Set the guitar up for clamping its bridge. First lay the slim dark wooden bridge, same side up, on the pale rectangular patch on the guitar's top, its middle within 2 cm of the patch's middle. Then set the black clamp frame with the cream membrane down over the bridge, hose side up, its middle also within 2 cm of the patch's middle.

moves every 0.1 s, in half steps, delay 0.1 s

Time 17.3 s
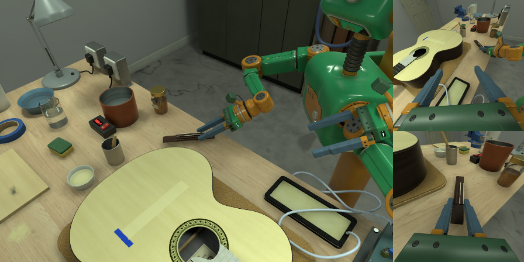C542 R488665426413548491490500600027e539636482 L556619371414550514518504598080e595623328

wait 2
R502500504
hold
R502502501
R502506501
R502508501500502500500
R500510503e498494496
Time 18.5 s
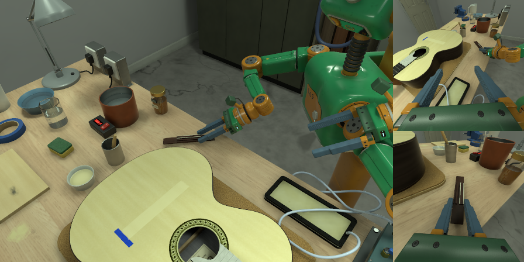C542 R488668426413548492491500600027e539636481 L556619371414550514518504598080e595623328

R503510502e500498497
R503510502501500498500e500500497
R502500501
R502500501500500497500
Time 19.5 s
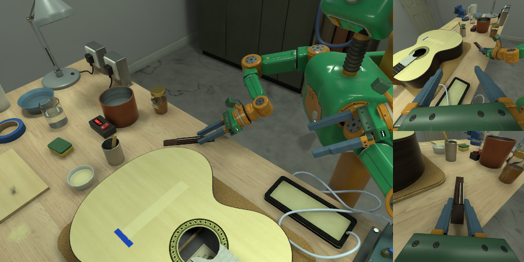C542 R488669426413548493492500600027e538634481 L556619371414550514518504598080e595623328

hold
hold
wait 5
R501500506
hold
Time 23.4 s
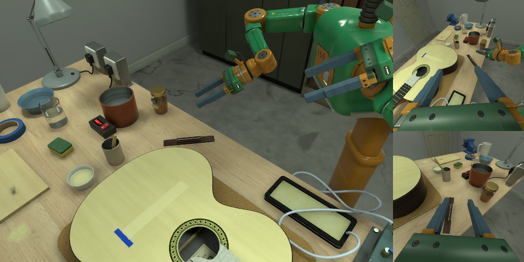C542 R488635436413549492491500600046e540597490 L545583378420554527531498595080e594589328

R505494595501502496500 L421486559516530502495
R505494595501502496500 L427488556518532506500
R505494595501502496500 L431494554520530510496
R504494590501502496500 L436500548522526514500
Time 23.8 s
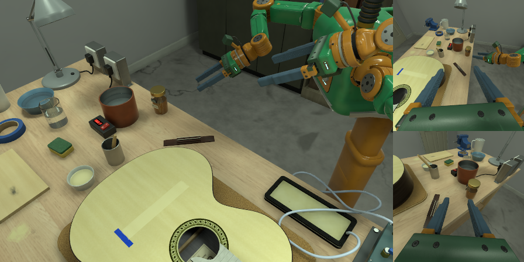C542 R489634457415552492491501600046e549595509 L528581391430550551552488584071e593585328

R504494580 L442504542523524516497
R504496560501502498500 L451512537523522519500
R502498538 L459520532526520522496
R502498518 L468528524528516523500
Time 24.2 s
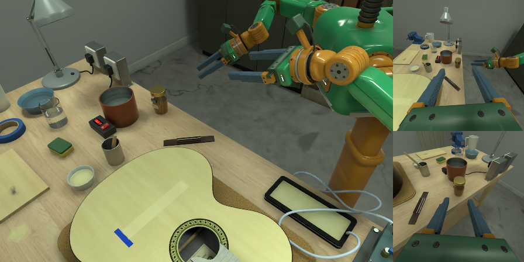C542 R489633472416554493492501600046e563593520 L516583400436531570569481570064e591585328

L476534517527512524496
R503498500500500500500 L482542512527506524500
L482554502525498523497e501568506
L475570504519486518500
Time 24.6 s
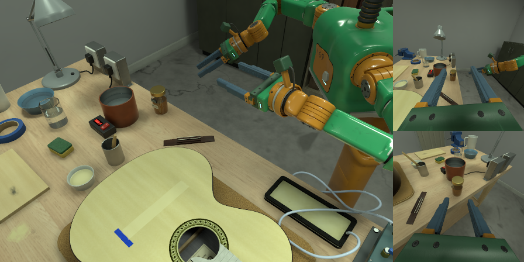C542 R489632473416554493492500600046e565593522 L510591402438505578576479562057e590593328

L473584517511480513496
L474576523500480503500
R500500503 L476554522495480494500
L478540514490478490497e457466494
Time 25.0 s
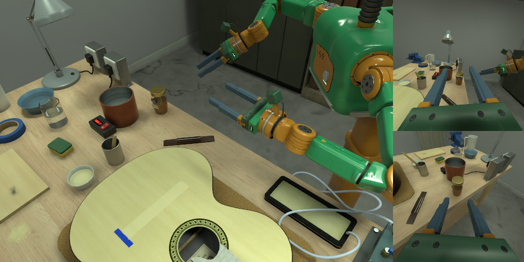C542 R489632473416554493492500600046e565592522 L503606406428494569569479570053e588611333

Re496494499 L474540508487476488500
L473546510484476481500
R503500500 L472552512480476476500
L472554515479478475500
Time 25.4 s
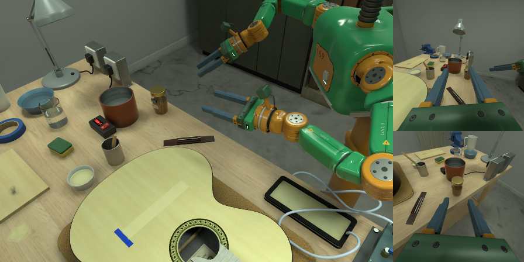C542 R489632474416554493492500600046e564592522 L497616409417509555552480583050e577607333

L472556515480480476500
L472558515480480476500
L472560515480480476500
L471564513482480474500
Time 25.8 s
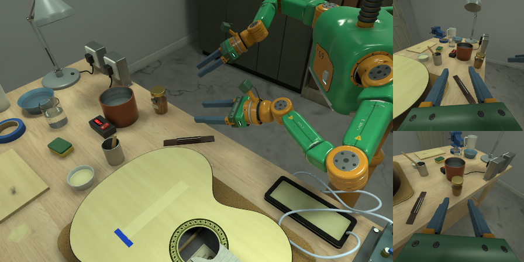C542 R489632474416554493492500600046e565592522 L490629412413532538535485592050e564610341

L472568515484478474500
L474570518486476475500
L476572522488474476500
L480574525489474477500
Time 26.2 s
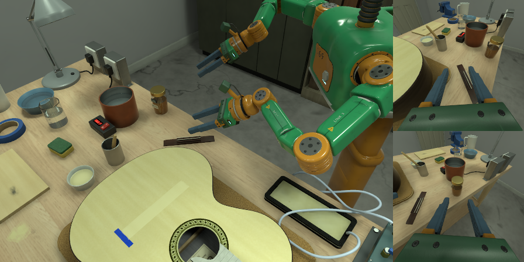C542 R489632474416554493492500600046e565592522 L484644416417552519517493598050e553613355

L482572529491474479500
L484568533493474483500
L490554527495478486500
L496536519499484492500
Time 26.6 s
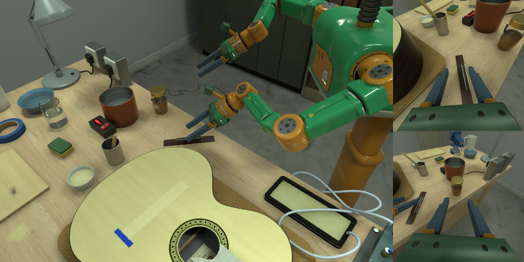C542 R489633474416554493492500600046e565592522 L479660423424565499498499600050e547617375

L499518509500492497500
hold
hold
hold
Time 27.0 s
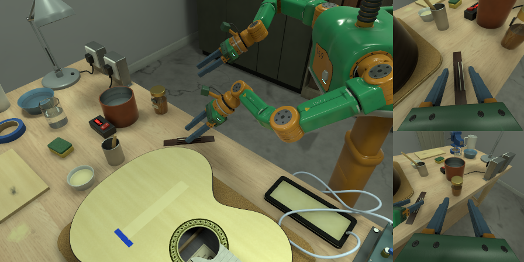C542 R489632474416554493492500600046e565592522 L479663425426567494493501600050e546618383

L501500498
hold
hold
R504498495
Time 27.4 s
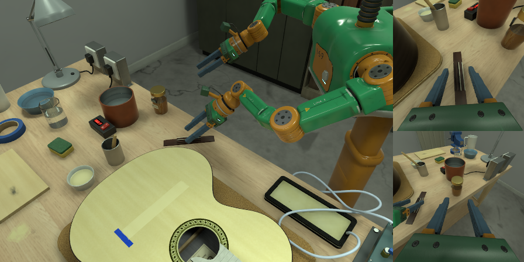C542 R489633474416554493492501600046e565592522 L478663425426567494493501600050e546618383

hold
hold
R502500497
hold
L504500498501498498500
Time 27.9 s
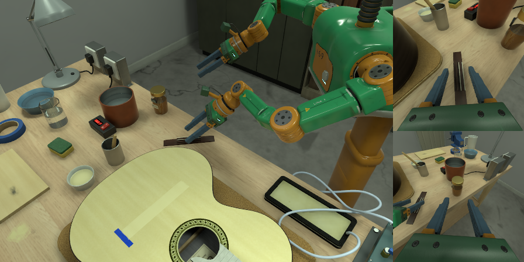C542 R489633473416554493492501600046e564592521 L478663425426567494493501600050e546618383

L507504497
L508506499
L508508499
L507508497502498501500
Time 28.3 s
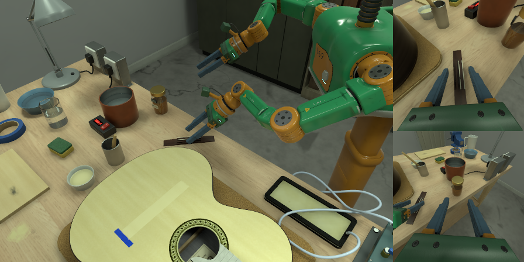C542 R489633473416554493492501600046e564592521 L479664425426567494492500600050e547618384

L507508497
L507510497
L505510496
L504510498
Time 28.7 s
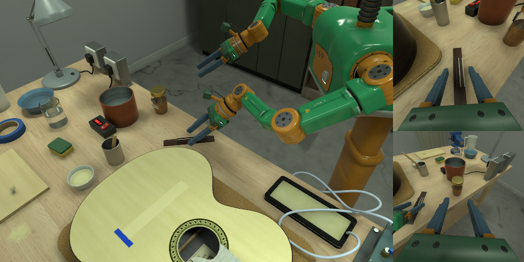C542 R489633473416554493492501600046e564592521 L480667425426567494491500600050e547619384

L504508498
L503508500
L501510498
L502510497
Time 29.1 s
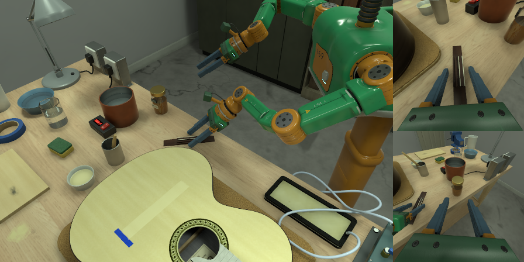C542 R489632473416554493492500600046e564592521 L480669425426567494491499600050e548620384

L502500497
hold
hold
hold
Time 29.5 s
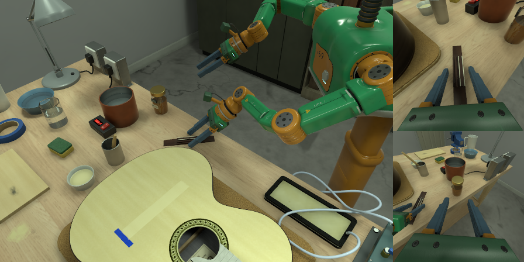C542 R489633473416554493492501600046e564592521 L480669425426567494491500600050e548620384

hold
hold
L502500497500500500460
L502500497500500500460
L503500500500500500460
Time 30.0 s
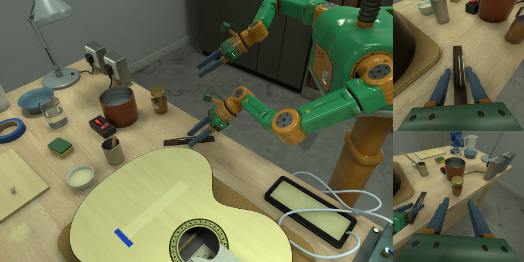C542 R489632473416554493492500600046e564592521 L480669425426567493491500600029e548620384

hold
L502494501
L500480500502498501500
L498468499
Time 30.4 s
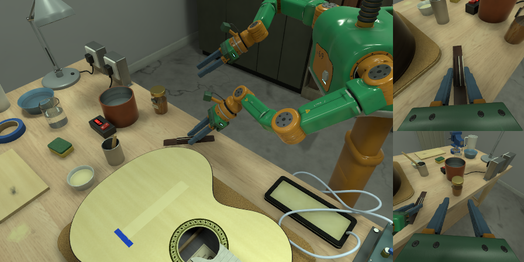C542 R489633473416554493492501600046e564592521 L480668425426567493491500600027e548620384

L500464497500496500500
L500468497
L500482497
hold
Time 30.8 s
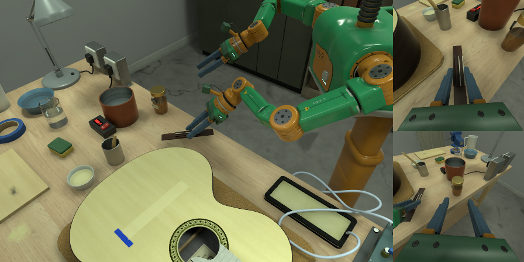C542 R489632473416554493492500600046e564592521 L480661425426567492489500599027e546618384

hold
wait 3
L505500496
hold
hold
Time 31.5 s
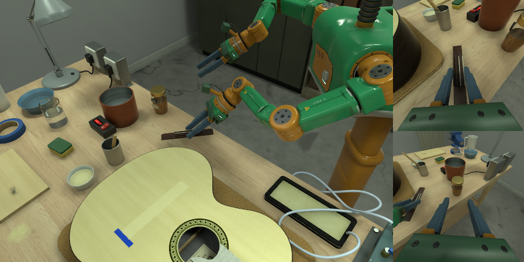C542 R489633473416554493492501600046e564592521 L480661425426567492489500599027e546617384

hold
L497472483500494503500
L490446466500490503500
L482428450499486504500
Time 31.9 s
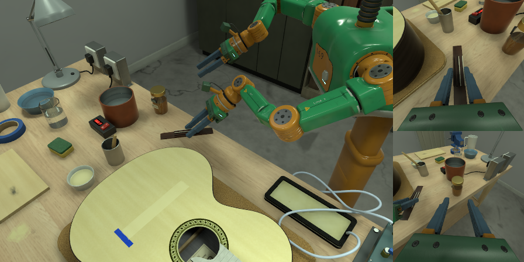C542 R489633474416554493492501600046e564592521 L479657423426566490486499599027e546617383

L478418438499482504500
L478416428499478504500
L477422419499476504500
L478434410498476503500
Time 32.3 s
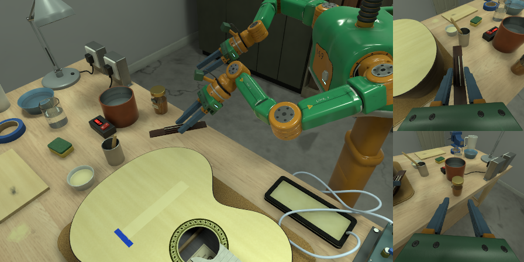C542 R489633473416554493492501600046e564592521 L474640409426565480473499596027e543609377

L481448400499476502500
L484462392499474502500
L485476388499474502500
L489488386500474500500
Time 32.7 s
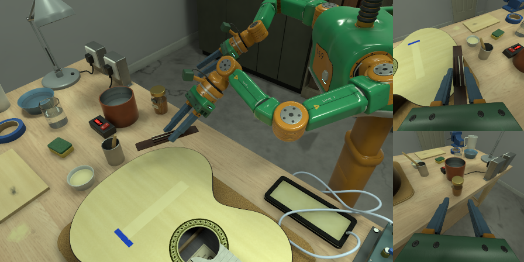C542 R489633473416554493492501600046e564592521 L469629387431564467456499590027e542603370

L490496384501474498500
L491504385500474500500
L492510388500474500500
L494520392501476498500
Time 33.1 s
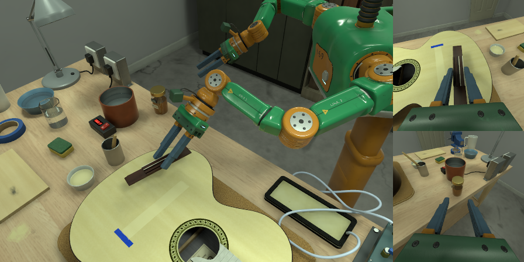C542 R489632473416554493492500600046e564592521 L466629363439565455440499580027e544601362

L495528400500478497500
L499530423498482499500
L501528451500486500500
L502518477
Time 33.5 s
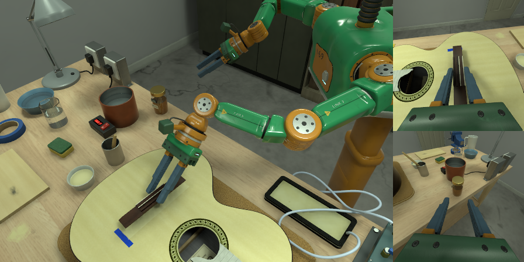C542 R489632473416554493492500600046e564592521 L465635344448567447428499570027e545601361

hold
hold
hold
hold
hold
